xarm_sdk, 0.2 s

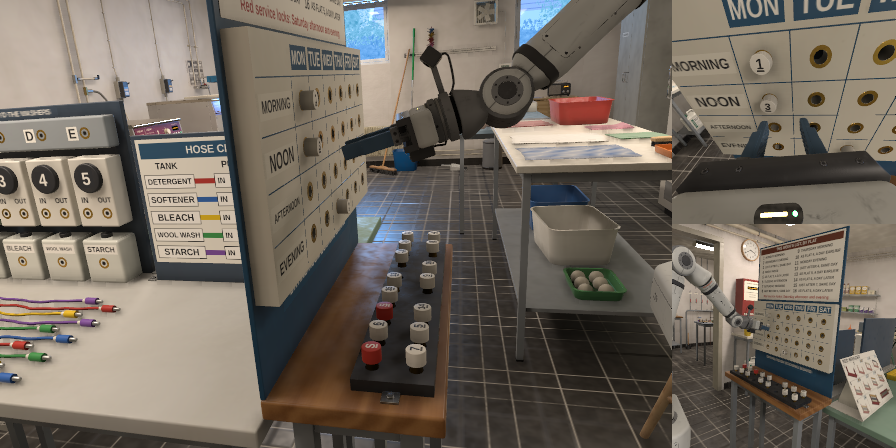R 642 237 1150, 94 23 -26, 24 -97 1, 44. Camera 400 917 1249, 36 -89 -28, -93 -36 -7
arm.set_servo_cartesian([642.1, 237.2, 1150.1, 178.9, -75.1, 15.1])
arm.set_gripper_position(341)

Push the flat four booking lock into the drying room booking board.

arm.set_servo_cartesian([626.4, 186.9, 1130.7, 176.7, -65.6, 17.7])
